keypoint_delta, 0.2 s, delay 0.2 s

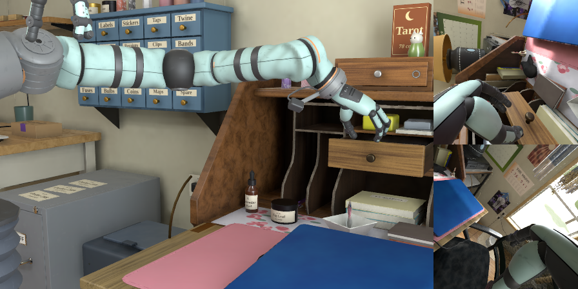R -190 -47 570, 0 100 0, 82 0 -57, 81, tips 13 -10 103, 18 89 104, 3 90 105. L 296 127 926, 33 81 49, -83 0 56, 34, tips 12 -16 104, 18 -62 105, 4 -62 105. Camera 1106, 0 15 99, 100 1 0

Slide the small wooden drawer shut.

R500500500500500500500500500 L489558478525454543532454537t500500500i500500500m500500500
